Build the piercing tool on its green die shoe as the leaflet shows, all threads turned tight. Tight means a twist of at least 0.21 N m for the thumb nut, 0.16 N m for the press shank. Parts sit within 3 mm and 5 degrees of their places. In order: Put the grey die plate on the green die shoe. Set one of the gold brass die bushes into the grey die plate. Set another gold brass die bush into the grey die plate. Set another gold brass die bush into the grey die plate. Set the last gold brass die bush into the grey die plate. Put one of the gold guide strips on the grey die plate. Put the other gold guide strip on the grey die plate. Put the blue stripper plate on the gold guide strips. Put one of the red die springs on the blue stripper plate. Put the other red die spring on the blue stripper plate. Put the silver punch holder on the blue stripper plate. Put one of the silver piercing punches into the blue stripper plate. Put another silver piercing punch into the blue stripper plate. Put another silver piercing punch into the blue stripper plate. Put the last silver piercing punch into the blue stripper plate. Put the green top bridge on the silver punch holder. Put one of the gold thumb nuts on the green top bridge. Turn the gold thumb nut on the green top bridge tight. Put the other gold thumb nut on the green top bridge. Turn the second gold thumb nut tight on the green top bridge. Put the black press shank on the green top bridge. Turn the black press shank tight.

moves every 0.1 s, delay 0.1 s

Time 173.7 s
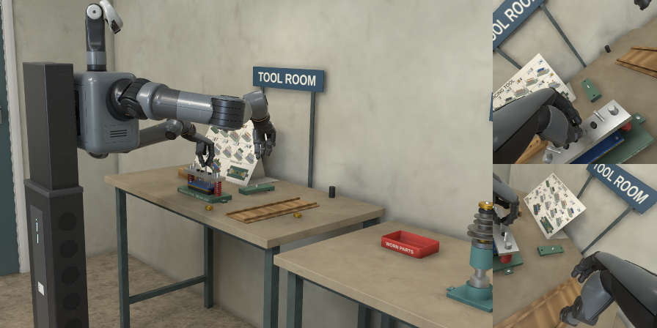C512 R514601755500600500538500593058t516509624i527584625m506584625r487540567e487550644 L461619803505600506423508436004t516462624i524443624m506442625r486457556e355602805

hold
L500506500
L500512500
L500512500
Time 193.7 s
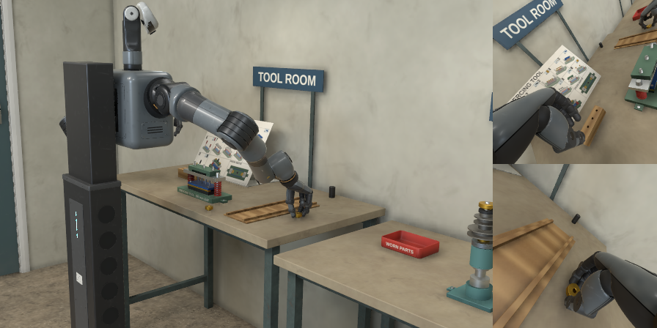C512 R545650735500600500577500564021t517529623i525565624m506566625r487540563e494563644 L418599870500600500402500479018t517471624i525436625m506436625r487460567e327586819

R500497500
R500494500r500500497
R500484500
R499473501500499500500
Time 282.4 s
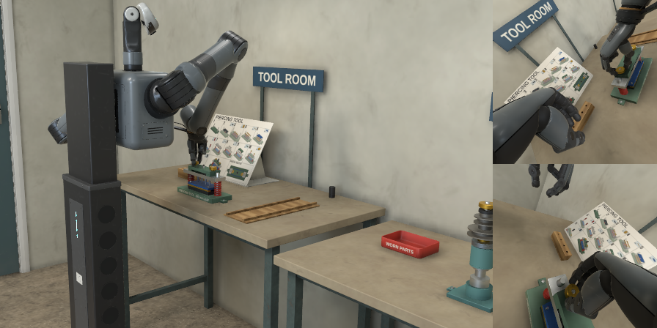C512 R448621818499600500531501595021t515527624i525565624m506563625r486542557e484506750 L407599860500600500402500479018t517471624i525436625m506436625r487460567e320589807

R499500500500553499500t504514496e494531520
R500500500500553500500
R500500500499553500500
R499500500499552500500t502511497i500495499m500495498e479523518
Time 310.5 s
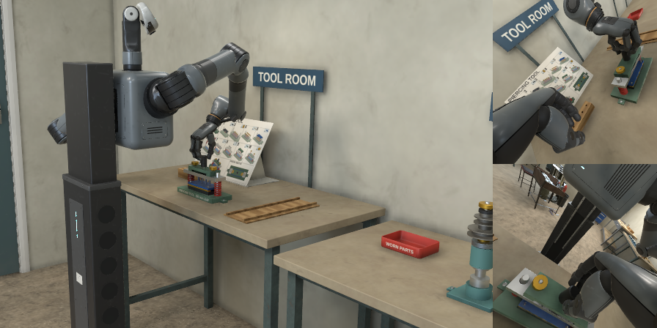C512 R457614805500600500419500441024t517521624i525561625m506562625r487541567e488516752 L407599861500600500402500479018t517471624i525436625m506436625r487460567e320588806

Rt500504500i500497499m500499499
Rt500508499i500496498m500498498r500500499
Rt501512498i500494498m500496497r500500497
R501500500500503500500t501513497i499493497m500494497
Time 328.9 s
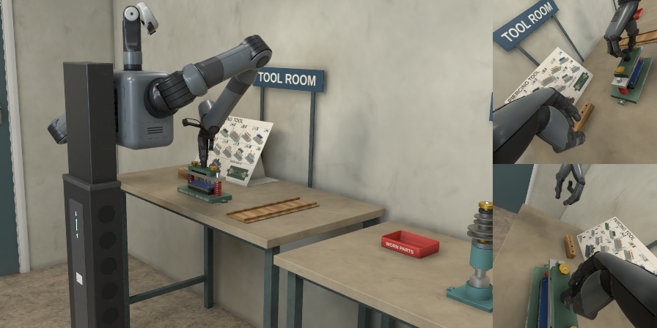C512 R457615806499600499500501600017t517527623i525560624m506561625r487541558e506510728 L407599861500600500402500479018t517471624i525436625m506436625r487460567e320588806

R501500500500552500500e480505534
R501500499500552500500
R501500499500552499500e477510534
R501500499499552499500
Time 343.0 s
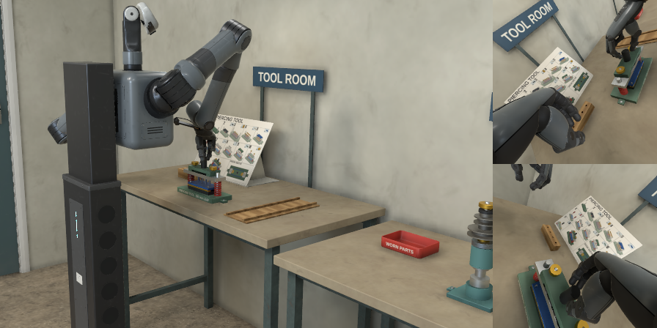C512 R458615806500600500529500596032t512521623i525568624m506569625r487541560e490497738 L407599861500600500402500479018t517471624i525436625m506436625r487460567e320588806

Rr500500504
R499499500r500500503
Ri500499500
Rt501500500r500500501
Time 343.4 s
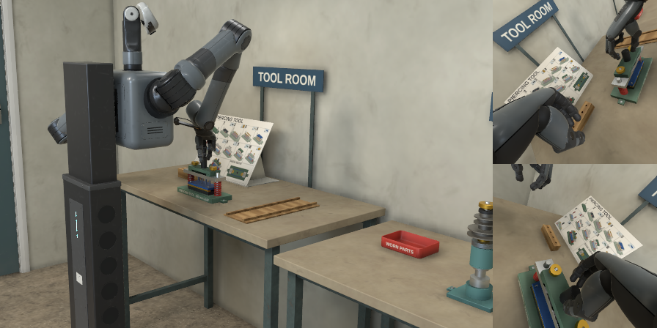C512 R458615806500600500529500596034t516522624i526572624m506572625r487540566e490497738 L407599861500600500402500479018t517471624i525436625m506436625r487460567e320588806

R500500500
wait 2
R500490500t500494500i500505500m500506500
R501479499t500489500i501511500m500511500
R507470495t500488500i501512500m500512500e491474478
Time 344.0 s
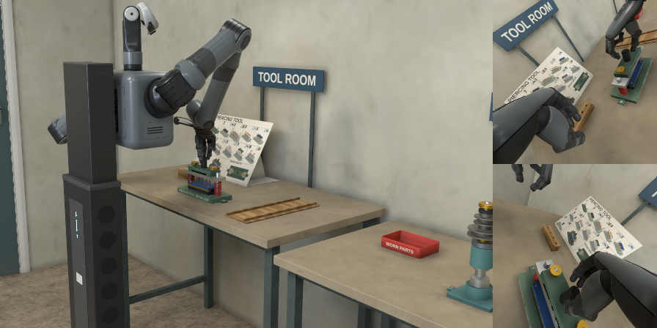C512 R458613806500600500529500596036t517521624i526573624m506573625r487540567e489496737 L407599861500600500402500479018t517471624i525436625m506436625r487460567e320588806

R515467491e492472470
R525471487m500504500e499478465
R532478484e505485462
R534482482500500500500e506489463
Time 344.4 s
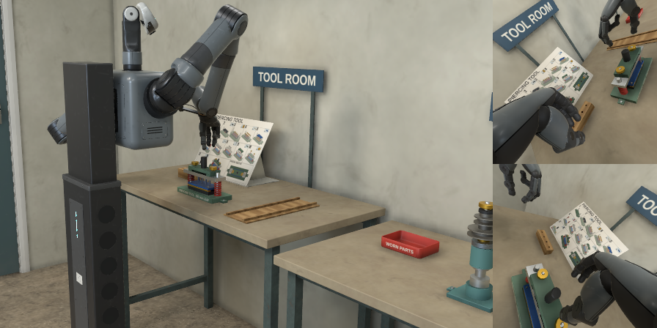C512 R464600803500600500529500596059t517509624i527584624m506584625r487540567e487485725 L407599861500600500402500479018t517471624i525436625m506436625r487460567e320588806

R532484483e503491466
R524487488e501493475
R516491492e499495484
R508496496e498497493
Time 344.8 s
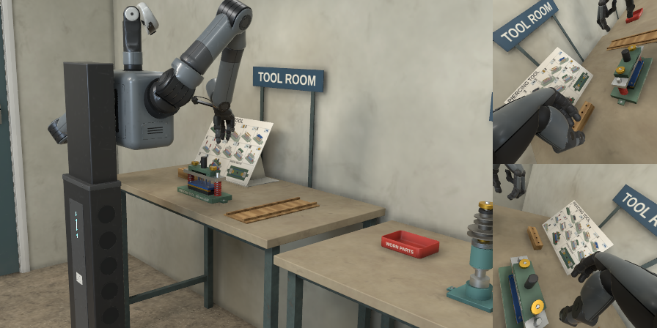C512 R478593796500600500529500596059t517509624i527584624m506585625r487540567e489482710 L407599860500600500402500479018t517471624i525436625m506436625r487460567e320588806

Re498499498
hold
R500500500
hold
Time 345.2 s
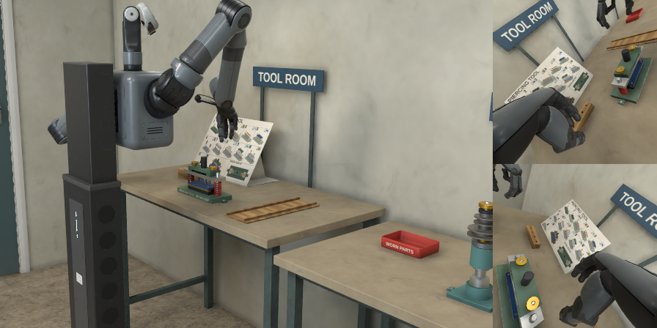C512 R480592795500600500529500596059t517509624i527584624m506585625r487540567e489481708 L407599861500600500402500479018t517471624i525436625m506436625r487460567e320589806

hold
hold
hold
hold
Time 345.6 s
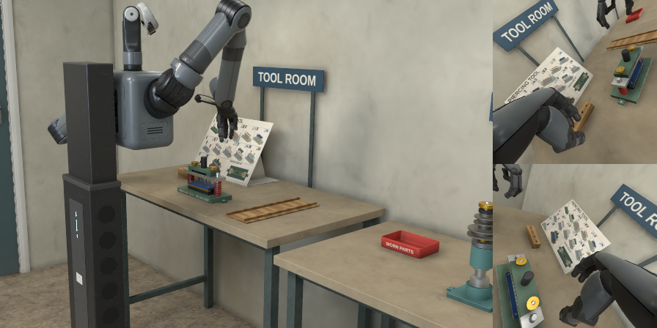C512 R480592795500600500529500596059t517509624i527584624m506585625r487540567e489481708 L407599861500600500402500479018t517471624i525436625m506436625r487460567e320589806

hold
hold
hold
hold
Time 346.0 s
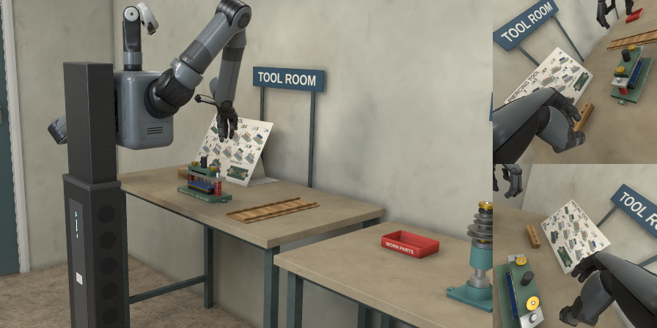C512 R480592795500600500529500596059t517509624i527584624m506585625r487540567e489481708 L407599861500600500402500479018t517471624i525436625m506436625r487460567e320589806

done
